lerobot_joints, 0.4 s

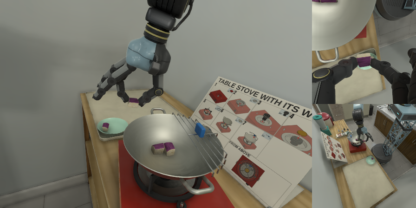R joints 20 77 66 108 -67 57 -107, 564 321 229, -22 16 -96, -97 -5 22, 24, tips 0 -25 176, 30 101 174, 0 22 178, -30 101 173. Torso joints 757. Base. Camera 558 -128 415, 15 90 -41, 99 -11 12
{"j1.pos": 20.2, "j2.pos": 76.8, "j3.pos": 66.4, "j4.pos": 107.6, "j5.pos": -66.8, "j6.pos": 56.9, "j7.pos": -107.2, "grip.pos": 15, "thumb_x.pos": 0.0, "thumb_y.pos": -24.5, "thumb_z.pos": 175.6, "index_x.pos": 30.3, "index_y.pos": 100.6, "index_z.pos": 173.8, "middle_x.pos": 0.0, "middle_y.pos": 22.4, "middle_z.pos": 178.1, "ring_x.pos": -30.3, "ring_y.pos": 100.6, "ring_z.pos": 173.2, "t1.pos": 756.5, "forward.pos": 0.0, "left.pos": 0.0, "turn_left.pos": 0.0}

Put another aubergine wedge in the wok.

{"j1.pos": 29.9, "j2.pos": 71.4, "j3.pos": 68.3, "j4.pos": 107.7, "j5.pos": -57.0, "j6.pos": 58.1, "j7.pos": -93.1, "grip.pos": 6, "thumb_x.pos": 0.0, "thumb_y.pos": -19.1, "thumb_z.pos": 174.0, "index_x.pos": 30.3, "index_y.pos": 100.5, "index_z.pos": 173.9, "middle_x.pos": 0.0, "middle_y.pos": 14.7, "middle_z.pos": 175.3, "ring_x.pos": -30.3, "ring_y.pos": 100.7, "ring_z.pos": 173.1, "t1.pos": 756.1, "forward.pos": -0.1, "left.pos": 0.0, "turn_left.pos": 0.0}
